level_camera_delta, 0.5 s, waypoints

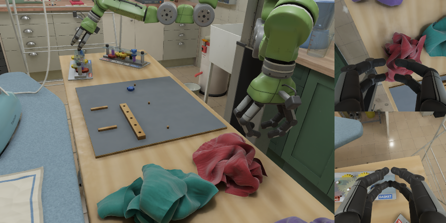R -440 359 1276, -58 80 -15, -25 0 97, 3, tips 18 -9 147, 18 10 147, -18 10 146, -18 -11 146. L 232 330 493, 0 100 0, -100 0 -9, 17, tips 18 16 131, 18 -16 131, -18 -16 130, -18 16 130. Base. Camera 454, 2 49 87, 100 -4 0

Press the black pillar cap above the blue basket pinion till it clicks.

R498489500500500498500t500500500i500500500m500497500r500504500 L497500501500500500501t500500500i500500500m500500500r500500500 B500500500
